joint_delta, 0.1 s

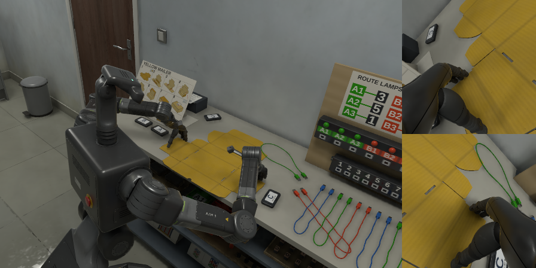R joints 60 28 -47 86 44 -82 23, 587 -149 872, -10 -4 -99, 95 29 -11, 96, tips 15 -12 123, 21 106 124, 4 108 125, -13 107 122, -28 104 102. L joints 71 61 -74 111 53 -74 59, 494 285 871, -11 -2 -99, -99 -13 11, 96, tips 15 12 123, 21 -106 124, 4 -108 125, -13 -107 122, -28 -104 102. Torso joints 262. Base. Camera -300 -812 1805, 55 63 -54, 78 -62 7

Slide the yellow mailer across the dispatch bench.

R460550513599511470533500t500500500i500500500m500497501r500500500l500500500 L481529501586486473552500i500500500m500503501 B500500500
